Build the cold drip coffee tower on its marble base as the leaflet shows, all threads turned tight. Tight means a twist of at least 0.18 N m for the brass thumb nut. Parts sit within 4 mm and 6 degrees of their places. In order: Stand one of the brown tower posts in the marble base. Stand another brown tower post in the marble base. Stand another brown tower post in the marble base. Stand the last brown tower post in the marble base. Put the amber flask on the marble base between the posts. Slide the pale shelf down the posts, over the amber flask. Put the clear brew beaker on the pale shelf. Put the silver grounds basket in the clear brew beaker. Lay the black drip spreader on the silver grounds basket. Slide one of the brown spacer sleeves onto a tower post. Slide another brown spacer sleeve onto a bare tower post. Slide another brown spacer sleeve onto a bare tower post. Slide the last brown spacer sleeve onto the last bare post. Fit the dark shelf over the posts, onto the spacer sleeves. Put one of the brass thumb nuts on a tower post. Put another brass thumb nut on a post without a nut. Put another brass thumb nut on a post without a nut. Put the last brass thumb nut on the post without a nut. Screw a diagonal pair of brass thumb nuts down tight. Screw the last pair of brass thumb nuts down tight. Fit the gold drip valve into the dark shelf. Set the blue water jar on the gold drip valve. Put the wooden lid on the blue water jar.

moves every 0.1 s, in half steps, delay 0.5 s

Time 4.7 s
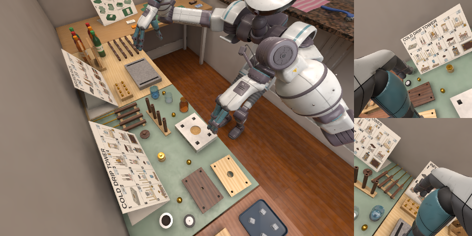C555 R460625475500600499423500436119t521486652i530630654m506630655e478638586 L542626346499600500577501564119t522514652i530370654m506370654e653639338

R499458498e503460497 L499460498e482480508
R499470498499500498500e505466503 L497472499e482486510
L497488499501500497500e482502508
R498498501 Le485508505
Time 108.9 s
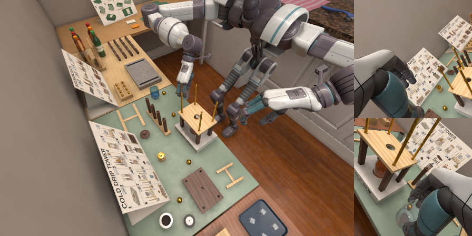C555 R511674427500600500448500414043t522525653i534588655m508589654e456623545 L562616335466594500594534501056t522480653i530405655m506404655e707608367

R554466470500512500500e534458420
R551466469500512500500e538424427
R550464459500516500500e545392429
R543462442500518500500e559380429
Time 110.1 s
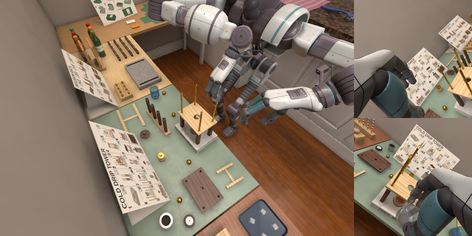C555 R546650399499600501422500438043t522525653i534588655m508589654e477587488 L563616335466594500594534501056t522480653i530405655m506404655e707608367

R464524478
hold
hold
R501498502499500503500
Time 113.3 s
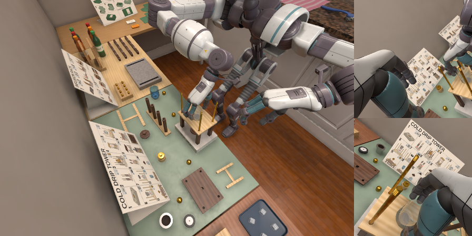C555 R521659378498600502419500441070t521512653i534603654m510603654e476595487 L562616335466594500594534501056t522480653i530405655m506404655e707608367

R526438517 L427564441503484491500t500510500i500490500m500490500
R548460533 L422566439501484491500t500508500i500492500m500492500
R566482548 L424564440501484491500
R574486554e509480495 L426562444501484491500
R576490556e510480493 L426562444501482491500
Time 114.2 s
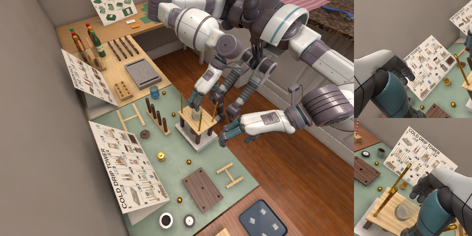C555 R530647384498600502419499441072t521511653i534604654m510604654e477588488 L546630321472596499595528513078t522491653i530393655m506392655e687626356

R445426526486470509500e457482595 L424560444499482492500
R436432531485470507500e453492609 L423564442499482490500
R434442538487472506500 L423566441499484492500
R427452548487474506500 L424564440499484492500
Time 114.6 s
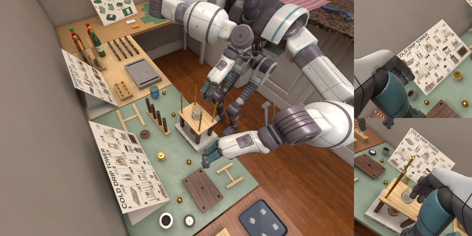C555 R542644394496600500421497439072t521511653i534604654m510604654e479583488 L532643310479598498595521524079t522492653i530392655m506392655e668636350

R420462559487474506500e456524640 L425566442501484491500
R415470571487476506500e460532653 L425562442499482490500
R413474578487478506500e468540659 L423564442499484490500
R415480581489480506500e479546658 L425564442499484492500
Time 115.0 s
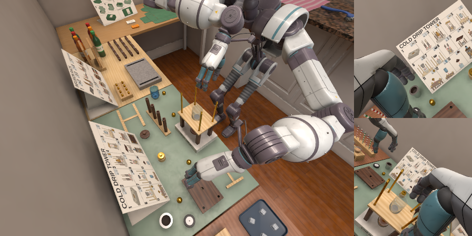C555 R532630399491599490435487425072t521511653i534604654m510604654e471579505 L518655298485599498593514535079t522492653i530392655m506392655e649642348

R415482577491480505500e489546657 L424564440499484492500
R420482573491480505500e501542649 L429560441499484492500
R426484570491482505500e510538637 L433558446499484492500
R447488550492488502500 L453540463498488494500
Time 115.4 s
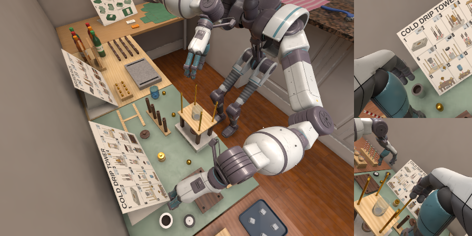C555 R517621409489597480451477416072t521511653i534604654m510604654e462583532 L503668286492600500589508545079t522492653i530392655m506392655e628645348

R474494523
R496498501500498500500 L498502492
hold
L501502497498500501500
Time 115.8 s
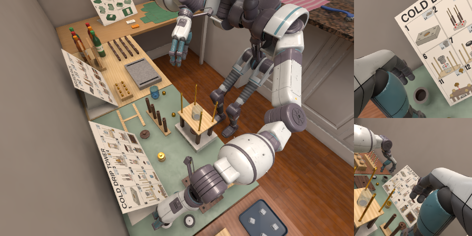C555 R500617424488595471464469412072t521511653i534604654m510604654e459592563 L489681274498600501584501554079t522492653i530392655m506392655e603642353

hold
R497502503
R497502503
R499502503
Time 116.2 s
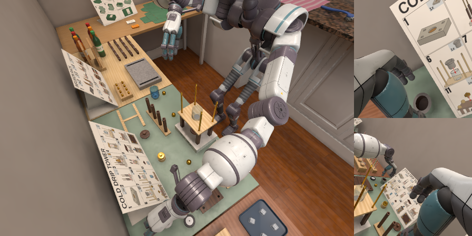C555 R492615431489594467470465411072t521511653i534604654m510604654e460595576 L483686270501600501581499558079t522492653i530392655m506392655e590639357

hold
hold
hold
L500534500
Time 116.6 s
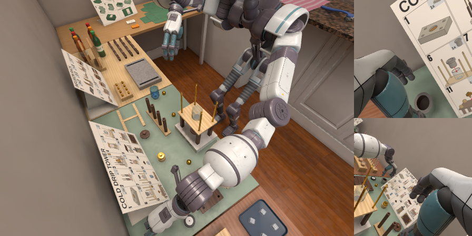C555 R493615430488594468470466411072t521511653i534604654m510604654e460595575 L483686270500600500581500558079t522492653i530392655m506392655e590639357

L502568499
L503586501
L500568500
L500542500
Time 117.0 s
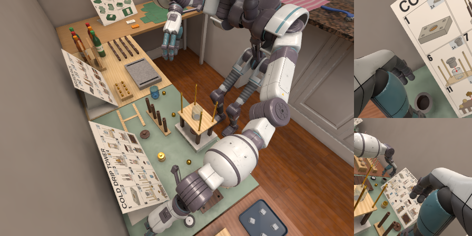C555 R493615430488594468470466411072t521511653i534604654m510604654e460595576 L483686269500600500581500558079t522492653i530392655m506392655e590639357

hold
hold
Lt500498500i500501500m500502500
Lt500495500i500504500m500505500
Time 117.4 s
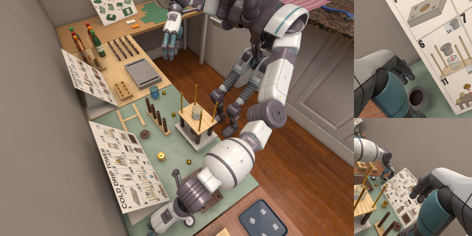C555 R492615430488594468470466411072t521511653i534604654m510604654e460595576 L483698270500600501581499558079t522492653i530392655m506392655e590644358

hold
Lt500496500i500504500m500505500
Lt499496500i500505500m500505500
Lm500505500
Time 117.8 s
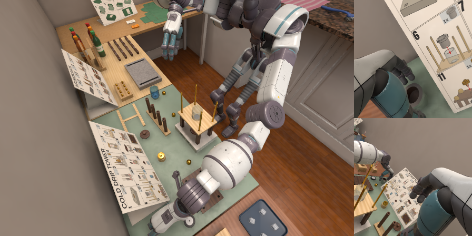C555 R493615431488594468470466411072t521511653i534604654m510604654e460595576 L483701270500600500581500558079t522492653i530392655m506392655e589646359

Lt500497500i500505500m500505500
Lt500497500i500505500m500505500
Lt500496500i500505500m500505500
Lt500496500i500505500m500505500
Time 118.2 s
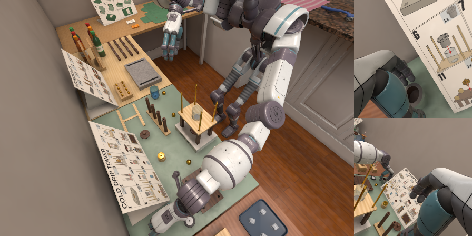C555 R492615430488594468470466411072t521511653i534604654m510604654e460595576 L483701269500600500581500558069t522487653i530396655m506398655e589646359

Lt500496500i500505500m500505500
Lt500496500i500505500m500505500
Lt500496500i500506500m500505500
Li500502499m500501499
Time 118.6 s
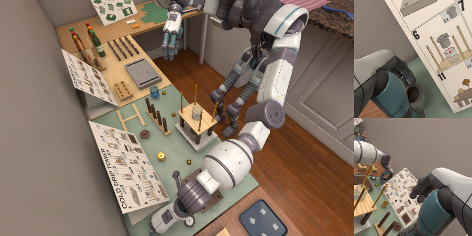C555 R492615430488594468470466411072t521511653i534604654m510604654e460595576 L483701269500600500581500558059t521483653i530403655m506404655e589646359

Lt501488499i500506499m500503499
Lt501480497i500510498m500505498
Lt501479496i500512498m500506498
Lt501479496i499515497m500509498
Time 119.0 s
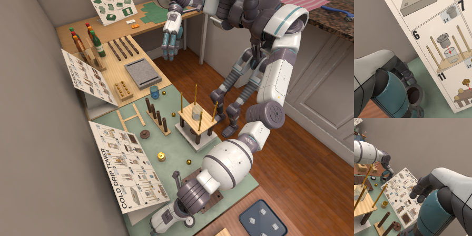C555 R492615430488594468470466411072t521511653i534604654m510604654e460595576 L483701269500600500581500558051t521480654i530408655m506409655e589646359

hold
Lm501509498
Lt501479496
hold
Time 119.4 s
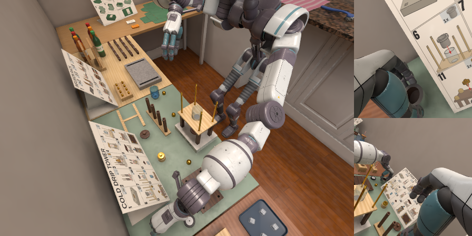C555 R492615430488594468470466411072t521511653i534604654m510604654e460595576 L483701269500600500581500558048t522477654i530409655m505410654e589646359

hold
hold
L498500501
L497500499
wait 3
L506464511
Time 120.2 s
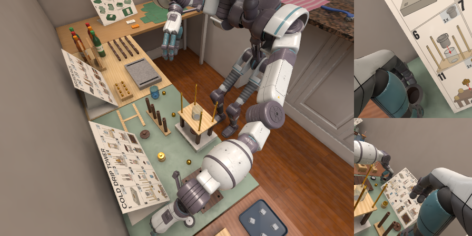C555 R492615430488594468470466411072t521511653i534604654m510604654e460595576 L483701269500600500581500558047t522477653i530409655m506410655e589646359

L510428526e553492475
L519404548e580492466
L528410569
R501500502 L533414578
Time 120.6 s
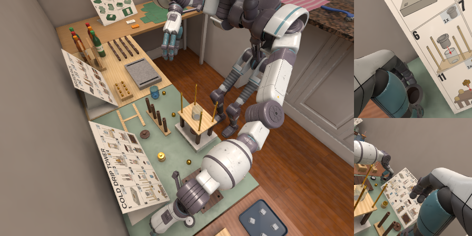C555 R492615430488594468470466411072t521511653i534604654m510604654e460595576 L483701269500600500581500558047t522477653i530409655m506410655e588645359

L532416580
L530414581
L526416584
L525416585e542478487
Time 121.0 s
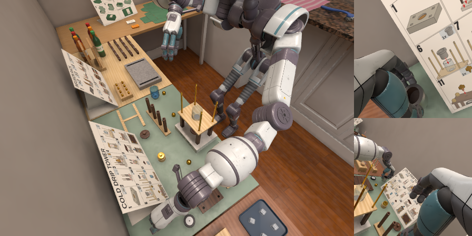C555 R492615430488594468470466411072t521511653i534604654m510604654e460595576 L484690274500600500581500558047t522477653i530409655m506410655e598645355

L523418587e534474487
L519420588e524474490
L516422591
L514422592t500479496
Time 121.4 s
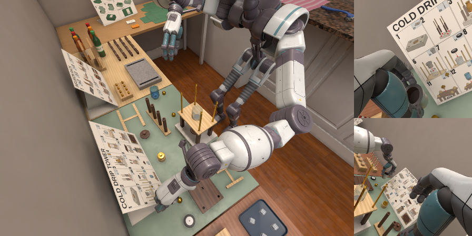C555 R492616431488594468470466411072t521511653i534604654m510604654e460596576 L490673289500600499581501559047t522477653i530409655m506410655e613644351

L513424594
L513424594
L513422594
L513424594e491470497
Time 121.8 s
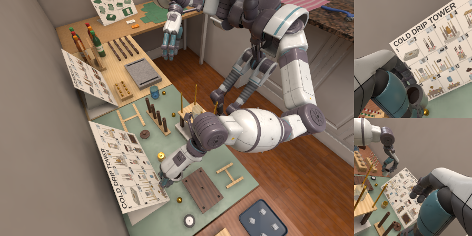C555 R492615431488594468470466411072t521511653i534604654m510604654e460596576 L495657306500600499581501559047t522477653i530409655m506410655e621640348

L516426596
L522432596
L529440598
L539452597
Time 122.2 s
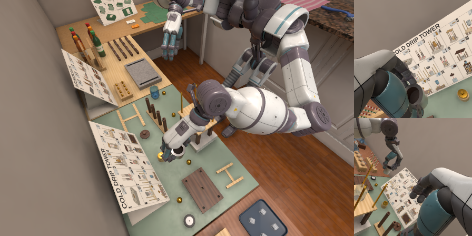C555 R492615431488594468470466411072t521511653i534604654m510604654e460595576 L498642325500600499581501558047t521477653i530409655m506410655e623637347

L548464598
L556474598e513486496
L562480598e527472493
L562490591e536462493
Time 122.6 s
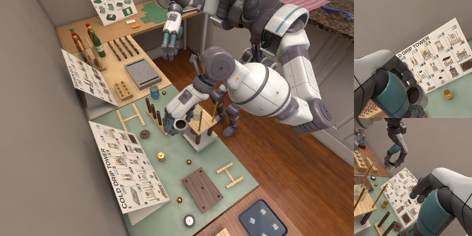C555 R492615431488594468470466411072t521511653i534604654m510604654e460595576 L501628343500600500581501558047t521477653i530409655m506410655e621631347

L554500579e540456494
L535530550e541472496
L515556522e537502497
L501574504e531524499
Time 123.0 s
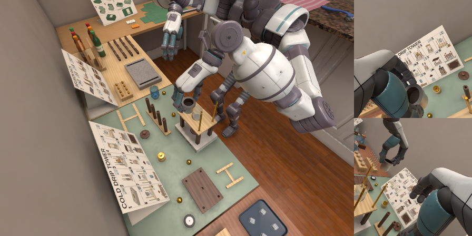C555 R492616431488594468470466411072t521511653i534604654m510604654e460596576 L509620363499600500581501558047t521477653i530409655m506410655e622629346

L497576499
L499572498
L503568501
L503544503
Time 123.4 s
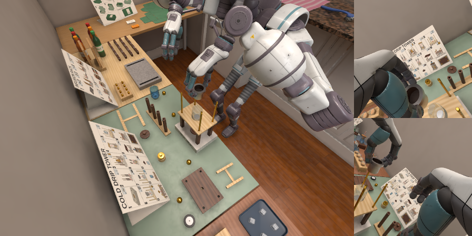C555 R493615431488594468470466411072t521511653i534604654m510604654e460595576 L520620378500600499581501558047t521477653i530409655m506410655e630622345

hold
hold
hold
L497506499501500497500
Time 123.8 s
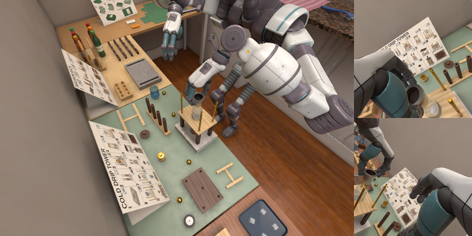C555 R492616430488594468470466411072t521511653i534604654m510604654e460595576 L520635378500600500581500558047t521477653i530409655m506410655e635627345

L497512499
L499516498501500497500
L500512500
L500508500
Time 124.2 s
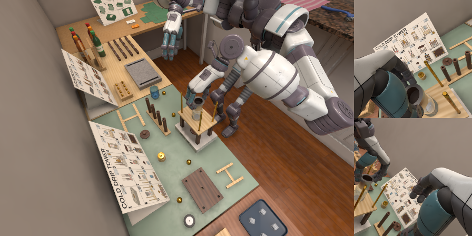C555 R492615431488594468470466411072t521511653i534604654m510604654e460595576 L520641379500600500581500558047t521477653i530409655m506410655e637630345

hold
hold
hold
L500524500
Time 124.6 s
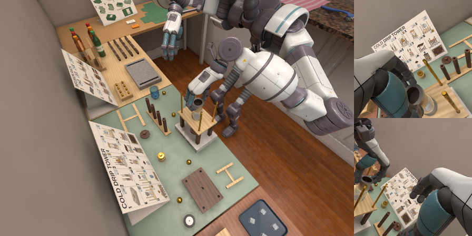C555 R492616431488594468470466411072t521511653i534604654m510604654e460595576 L520643379502600501581498558047t521477653i530409655m506410655e637631346

L500546500
L502552499
L502534499e513508502
L500518500e508500499
hold
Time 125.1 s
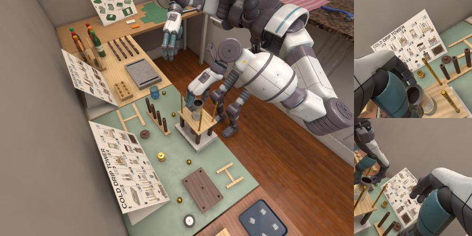C555 R492615431488594468470466411072t521511653i534604654m510604654e460595576 L520644379502600501581498558047t521477653i530409655m506410655e637631346

hold
hold
hold
Lt500489498i500507499m500504499
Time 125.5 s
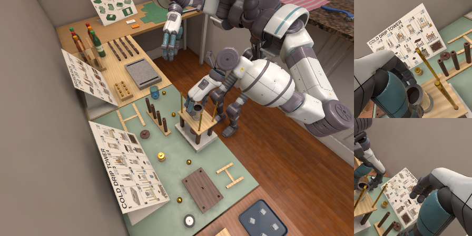C555 R492615430488594468470466411072t521511653i534604654m510604654e460595576 L520653378502600501581498558047t521477653i530409655m506410655e640634346

Lt500499500i500501500m500501500
Lt500501500i500499500m500499500
hold
Lt500500499i500499500m500499500
Lt500501500i500499500m500498500
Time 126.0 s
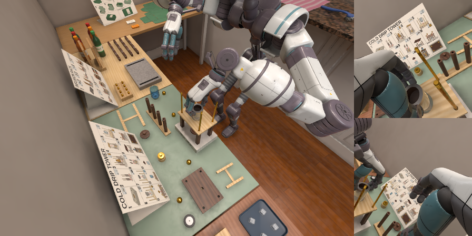C555 R492615431488594468470466411072t521511653i534604654m510604654e460596576 L520653379502600501581498558048t521478653i530409655m506410655e640634346

Lt500504500i500495500m500494500
Lt500507500i500491500m500490500
Lt500508500i500489500m500489500
Li500492500m500492500
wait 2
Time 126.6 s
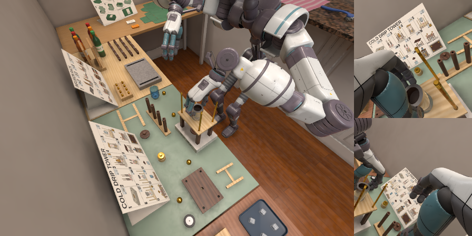C555 R492615431488594468470466411072t521511653i534604654m510604654e460596576 L520653379502600501581498558053t521481653i530407655m505408655e640634346

hold
hold
L500480500
L500444500
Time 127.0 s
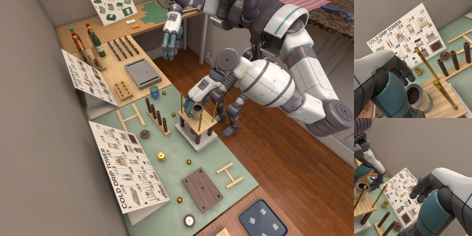C555 R492615431488594468470466411072t521511653i534604654m510604654e460596576 L520653379502600501581498558072t521489653i530396655m505396655e640634346

L501426489t500499500
L503440470500498500500
L507476437500492500500
L511508408500490500500e544496501
L514532391500488500500e558502503
L514538384500488500500e556504503
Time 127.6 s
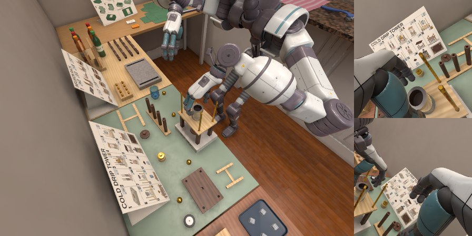C555 R492615430488594468470466411072t521511653i534604654m510604654e460596576 L520646378501600501581498558073t521489653i530395655m505395655e639632346

L513540387498488501500e545508505
L509538388498488501500e535506504
L503540390499488503500
L497546392499488503500
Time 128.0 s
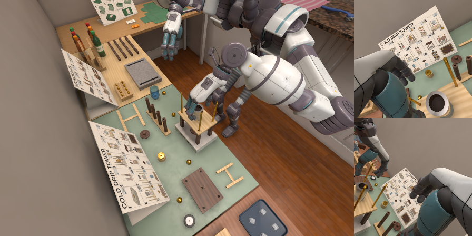C555 R492615431488594468470466411072t521511653i534604654m510604654e460596576 L522643365502600501578498562072t521488653i530395655m505395655e642630346

L492552394498490501500
L484556396498490501500
L476558398496490501500
L471560402497492503500
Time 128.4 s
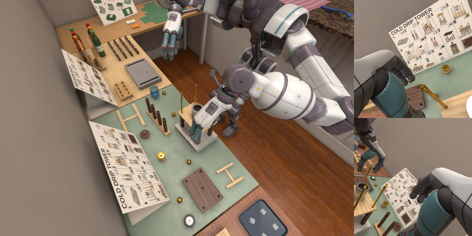C555 R492615431488594468470466411072t521511653i534604654m510604654e460595576 L524650342502600502573497568072t521488653i530395655m505395655e651631346

L469562403497492503500e466518500
L469562403498492501500e460514500
L467564403498492501500
L467562403496492501500
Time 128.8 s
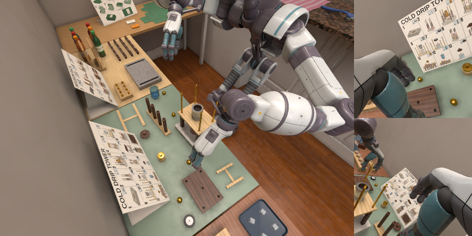C555 R492615431488594468470466411072t521511653i534604654m510604654e460595576 L522660321502600502568498574072t521488653i530395655m505395655e652634347

L469564403497492503500
L467562403497492503500
L469564403496492501500
L467564403496492501500
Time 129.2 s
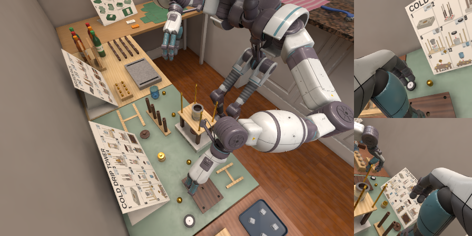C555 R492615431488594468470466411072t521511653i534604654m510604654e460595576 L517673301502600502564498577072t521488653i530395655m505395655e645637347

L474550424496494501500
L484526461496496501500
L494504489
hold
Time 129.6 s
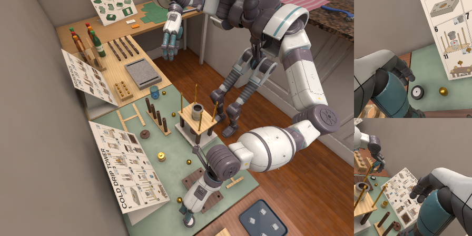C555 R492615431488594468470466411072t521511653i534604654m510604654e460595576 L511685282501600502559498580072t521488653i530395655m505395655e633642348

L501498502
hold
hold
L497502499e499494498
